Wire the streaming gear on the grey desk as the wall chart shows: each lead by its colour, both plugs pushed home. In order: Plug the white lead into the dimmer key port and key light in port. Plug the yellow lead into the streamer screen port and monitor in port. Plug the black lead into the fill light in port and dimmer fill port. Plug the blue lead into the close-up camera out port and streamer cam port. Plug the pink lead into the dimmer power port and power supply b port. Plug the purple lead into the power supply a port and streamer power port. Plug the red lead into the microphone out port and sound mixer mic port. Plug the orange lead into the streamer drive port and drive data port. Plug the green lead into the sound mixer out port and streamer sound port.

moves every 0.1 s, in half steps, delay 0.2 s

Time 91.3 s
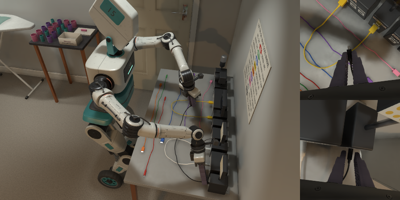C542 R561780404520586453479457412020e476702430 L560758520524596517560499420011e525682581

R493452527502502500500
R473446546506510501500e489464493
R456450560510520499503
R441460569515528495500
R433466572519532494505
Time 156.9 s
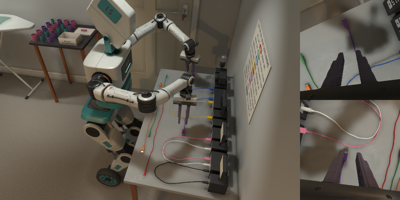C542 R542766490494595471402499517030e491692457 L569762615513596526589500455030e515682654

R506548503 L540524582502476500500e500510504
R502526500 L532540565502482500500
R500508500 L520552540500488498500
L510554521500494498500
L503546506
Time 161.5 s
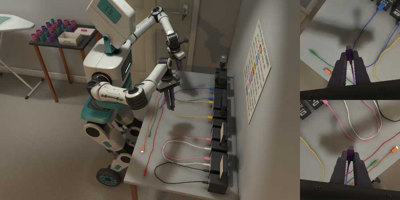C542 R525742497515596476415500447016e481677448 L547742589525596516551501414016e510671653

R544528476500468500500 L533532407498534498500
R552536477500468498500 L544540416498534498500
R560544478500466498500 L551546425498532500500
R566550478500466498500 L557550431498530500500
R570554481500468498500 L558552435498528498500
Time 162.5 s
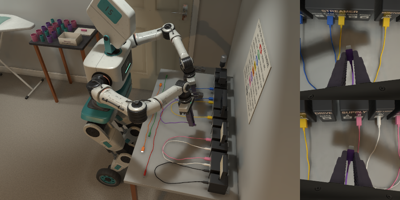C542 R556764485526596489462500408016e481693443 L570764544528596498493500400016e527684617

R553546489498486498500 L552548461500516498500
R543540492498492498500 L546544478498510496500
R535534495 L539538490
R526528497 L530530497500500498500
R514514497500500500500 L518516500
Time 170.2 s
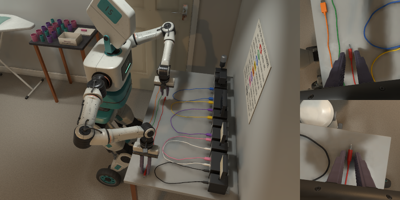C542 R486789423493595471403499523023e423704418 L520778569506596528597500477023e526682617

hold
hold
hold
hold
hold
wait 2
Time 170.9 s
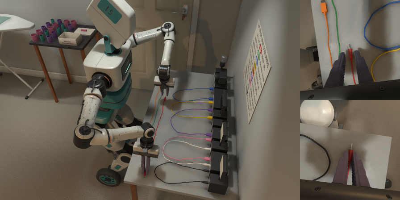C542 R486789423493595471403500523009e423704418 L520778569506596528597500478023e526682617

R495482485 L496500482500502500500
R493464469 L492500463500504498500
R492466459 L490500459
R492478459 L493500465500502500500
R495490473 L496500480
hold
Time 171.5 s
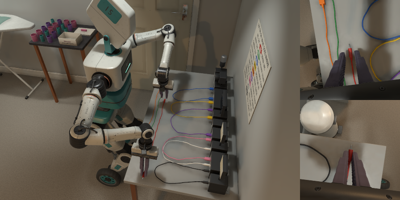C542 R484783416493596471403500523009e419703418 L518778561508596528597500476023e526682611

hold
hold
L498518502
L496536502e503512490
L496540502
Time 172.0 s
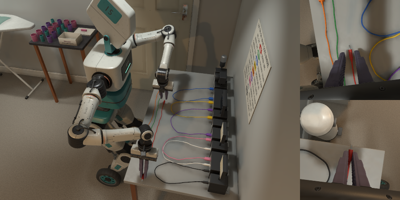C542 R484782414493595471403500523009e417703418 L518778560508596528597500475023e526683608

L498536500
L500534500
L502528500500500500477
R500498500 L502516498
L506504499
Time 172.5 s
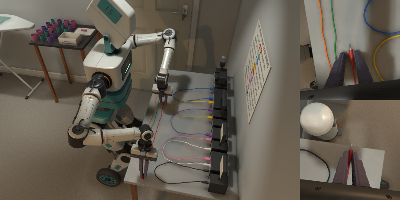C542 R484782414493595471403499523009e417703418 L517788560507596529597500475023e527688606

hold
hold
hold
hold
hold
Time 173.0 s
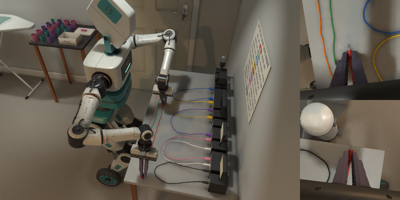C542 R484782414493595471403500523009e417703418 L518789560507596529597501475010e527689605

R505484515500498500500 L499478492500502500500
R509466531500494500500 L499452486500506500500
R517458548502492500500 L505432494500510500500
R526458559502490500500 L513428511500516500500
R536462568500490500500 L528436541500524500500
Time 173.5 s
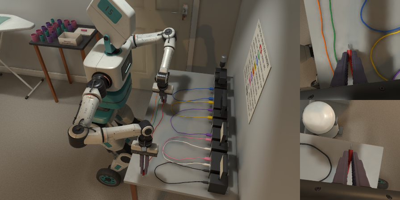C542 R485777419494596471402500520009e417703418 L518782558508596528596500472010e527686605

R539464574500490500500e560482502 L540446566500532500500
R539466576500488500500e566476504 L547450577502534500500
R539466576500488500500e571476509 L549452579502534500500
R537466576502490500500e571478513 L549452579502534500500
R539464576502490500500 L549452579502534500500
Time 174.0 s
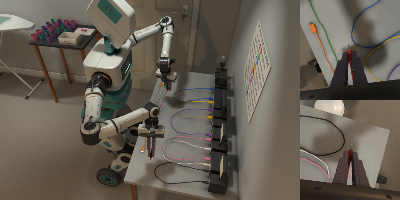C542 R495767438497595470400500510009e432699418 L528766573515596524585500448010e524676624

R539466576500488500500 L547452579502534500500e455492596
R539466574500488500500 L547452579502534500500e451500592
R539466574502490500500 L549454577502534500500e450508584
R539466576502490500500 L551458575502536500500e449514575
R539466576500488500500 L555466574504536500500e456518560
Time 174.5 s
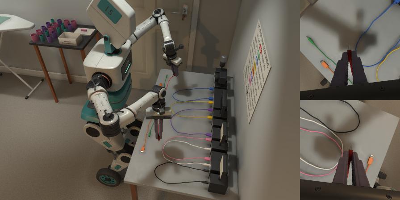C542 R506757459500596470400500499009e453692424 L541752594522596518564500423010e512674652

R539466574500488498500 L560478570506534501500e468520543
R541468574500488498500e559464552 L562494562510534503500
R541468576502488500500e555458558 L565506553512534503500
R545472577502488500500e552464561 L570518545514532503500
R547480575500488498500 L571530539516530502500
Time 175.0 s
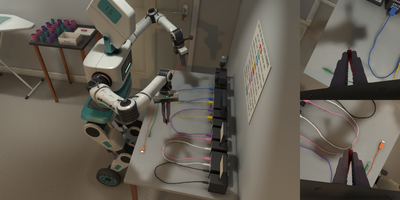C542 R517748480503596471401500488009e471684436 L557746613525596514535505406010e502679668

R551490573500488498500 L571540531518528502500
R555498572500486498500 L572546527520528502500
R560508570500486498500 L574550525520528500500
R562516566502486498500 L574552525518528498500
R564522562502486500500 L574550523518528498500
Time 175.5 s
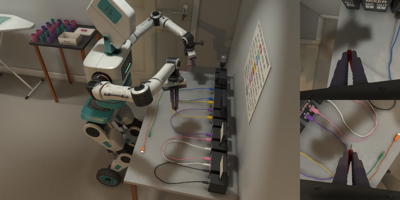C542 R532744501507596471403500477009e486679454 L577756623527594523508521403010e507682663

R564528560500486498500 L572550523520528498500
R565532558500486498500 L572550521518526496500e530518463
R565534556500484498500 L569550517515524495500
R563534552500486498500 L558546508511516495500
R559532550500488498500 L546544500506510497500
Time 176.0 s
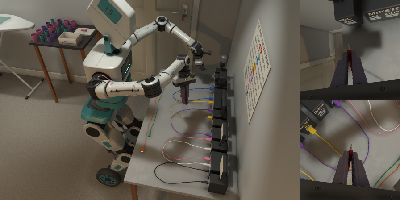C542 R549751518510596473407499464009e497683474 L597770630534589531484538409009e516687653

R548524541500490496500 L535536493
R534516527500492496500 L527530491
R517508512 L515516493
R506504503500498500500
hold
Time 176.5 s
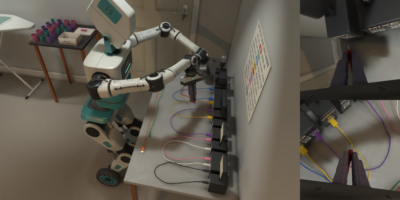C542 R562758529513596474410500456009e501690491 L608780630537587533479542412009e522694645

hold
L507500493
L511500489
L513500489
L513500493
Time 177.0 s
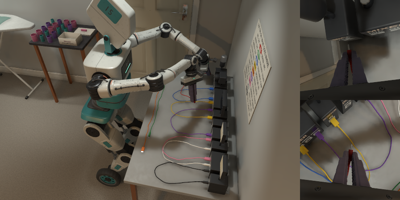C542 R562758529513596474411500455009e502690492 L609780629538587532479542412009e522695644

L512500497
L514500497
L514500497
L517500496500500498500
L520500496500500496500
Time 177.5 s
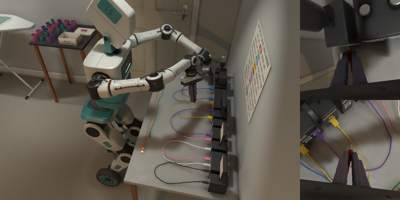C542 R562758529513596474411500455009e502690492 L612780627537587532479542412009e524697640

L522500496500502496500
L529500495499504494500
L533500493
L527500495499502492500
R504502500
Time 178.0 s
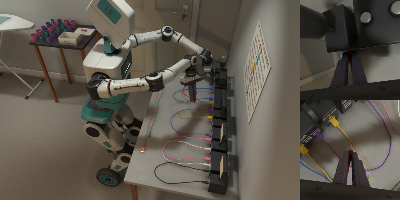C542 R562758529513596474411500455009e501690492 L614780627537587533479542412009e525698636

R504502498 L517500496499504494500
L506500497498502496500
L500500498
L498500500498502498500
R500500502 L498500500
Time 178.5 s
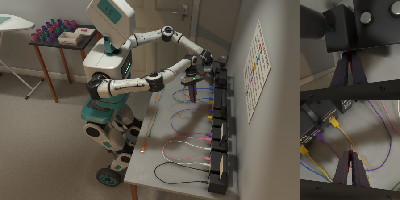C542 R562758529513596474411500455009e501690492 L614780627538586533480543412010e525698636

L498500498500500502500
hold
L498500500500500500500
L496500500
hold
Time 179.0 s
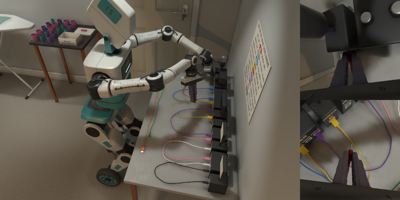C542 R562758529513596474411500455009e502690492 L614780627538586533480542412010e525698637

hold
L496500500500500502510
L496500500500500502509
hold
hold
L500496500
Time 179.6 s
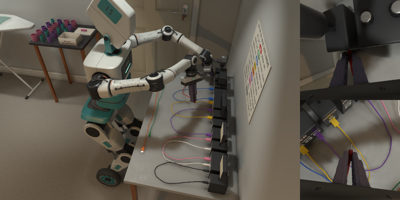C542 R562758529513596474411500455009e502690492 L614781627538587532480542412020e525698637

L495478491
L486458483500498500500
L466448477496492502500
L444450473492484501500
L426460475488476503503
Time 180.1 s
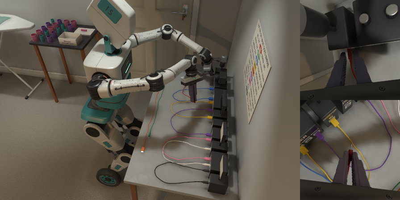C542 R562758529513596474411500455009e502690492 L612776625538587533480542412019e524695638

L416470476486472503504
L412474477484470502500e474468538
L410476477484470502506
L408476477484470500500
L408476477482470500500
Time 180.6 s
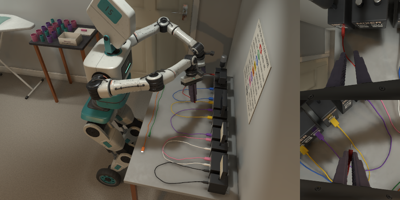C542 R562758529513596474411500455009e502690492 L593765618531590530500531405023e519685648

L408474477482470500500
L408474475484468498503
L410474475484468498500
L410474477484470498500
L412476477484472496500e471486525
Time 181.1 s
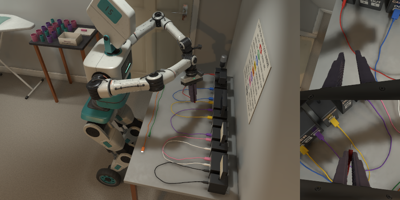C542 R562758529513596474411500455009e502690492 L568757612526594523527516405028e511681659

L418478478486472495500
L433482484490476497500
L451488487492484499503
L475494494496492500500
hold
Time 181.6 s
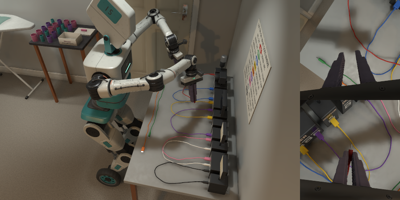C542 R562758529513596474411500455009e502690492 L545751606525595517550502414028e504679666

hold
hold
hold
hold
B500500502
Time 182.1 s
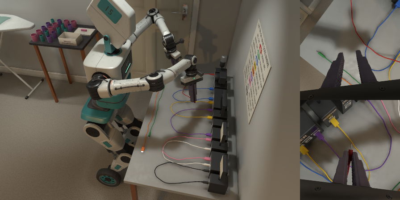C542 R562758529513596474411500455009e502690492 L542750605525595516554500416031e503679666

B500500508
B500500518
B500500528
R500500502 L498500502 B500500537
B500500546
R500500502 B500500553
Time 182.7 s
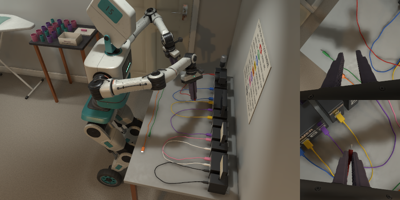C542 R563758536514596475413500451009e505690496 L540750611524595517558500418031e497679670

B500500560
L500500502 B500500566
R500500502 L500500502500498500500 B500500571
B500500574
B500500577
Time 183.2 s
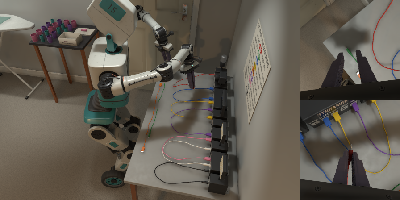C542 R565758566519596478425500433009e516690515 L525750634520595522574500432031e472679683

B500500579
R500498500502498498500 B500500580
B500500579
B500500576
B500500573
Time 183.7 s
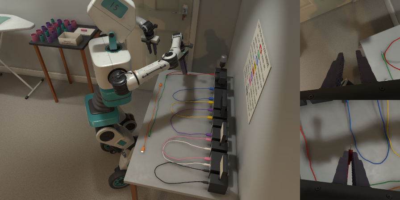C542 R556758607525596485449500414009e525690543 L498750660513596527591500458031e432679691

B500500569
B500500564
B500500557
B500500550
B500500543
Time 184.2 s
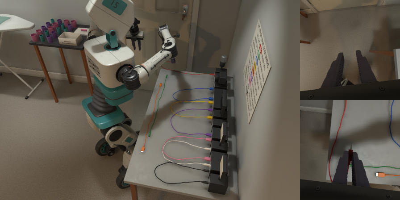C542 R538758640529596493475501403009e525690570 L467750676505596529599500484031e396679687

R502500498 B500500534
L502500498 B500500525
R502500498500502500500 B500500515
L502500500500502500500
hold
